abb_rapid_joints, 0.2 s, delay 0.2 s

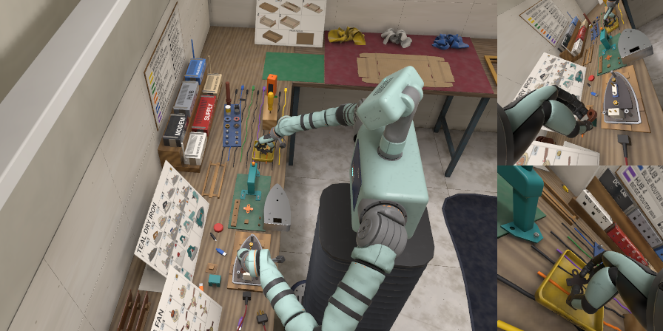R joints 3 51 -18 63 70 -30 1, 392 -537 23, 0 0 -100, 99 -13 0, 9, tips 15 25 90, 14 56 92, 5 36 57. L joints 28 59 -47 119 71 -60 24, 386 173 204, 0 0 -100, -65 76 0, 10, tips 12 -27 105, 19 -50 105, 6 -50 106. Torso joints 400. Base. Camera 275 881 1487, 9 -67 -74, -99 -12 -1
T_ROB_R: MoveAbsJ [3.4,50.5,-17.6,62.8,69.8,-30.1,1.1], vmax, fine, tool0;
T_ROB_R: g_MoveTo 8.8;
T_ROB_R: Set_thumb [15.1,24.7,90.3];
T_ROB_R: Set_index [14.3,55.8,91.9];
T_ROB_R: Set_middle [5.4,36.4,57.0];
T_ROB_L: MoveAbsJ [27.7,59.0,-46.6,118.5,70.6,-60.2,23.7], vmax, fine, tool0;
T_ROB_L: g_MoveTo 10.1;
T_ROB_L: Set_thumb [12.4,-26.9,104.5];
T_ROB_L: Set_index [19.1,-49.7,105.0];
T_ROB_L: Set_middle [6.0,-49.6,105.9];
Set_torso [400.5];
Set_base [0.0,0.0,0.0];

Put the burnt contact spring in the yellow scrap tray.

T_ROB_R: MoveAbsJ [5.2,48.6,-18.7,58.1,72.3,-27.8,-4.1], vmax, fine, tool0;
T_ROB_R: g_MoveTo 5.4;
T_ROB_R: Set_thumb [14.8,27.3,89.1];
T_ROB_R: Set_index [14.4,53.6,91.3];
T_ROB_R: Set_middle [5.4,36.4,57.1];
T_ROB_L: g_MoveTo 0.0;
T_ROB_L: Set_thumb [12.4,-45.9,98.5];
T_ROB_L: Set_index [18.4,-41.0,101.8];
T_ROB_L: Set_middle [4.9,-38.9,101.0];
Set_base [0.0,-0.1,0.0];
